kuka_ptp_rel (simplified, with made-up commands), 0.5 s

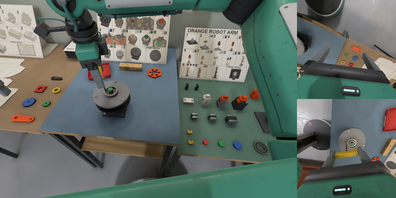R joints 114 6 -92 95 -67 88 -9, 472 101 218, 1 0 -100, 99 13 1, 71. L joints 108 77 -79 121 108 -112 47, 421 400 236, 0 0 -100, 0 100 0, 110. Torso joints 506. Base. Camera 131 -8 492, 63 -9 -77, -14 -99 0

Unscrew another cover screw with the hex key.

R: PTP_REL {A1 8.43, A2 3.02, A3 -8.89, A4 4.56, A5 7.26, A6 -8.12, A7 59.82}
R: GRIP(61.1)
L: PTP_REL {A1 0.06, A2 -0.05, A3 0.04, A4 -0.08, A5 0.06, A6 -0.09, A7 0.01}
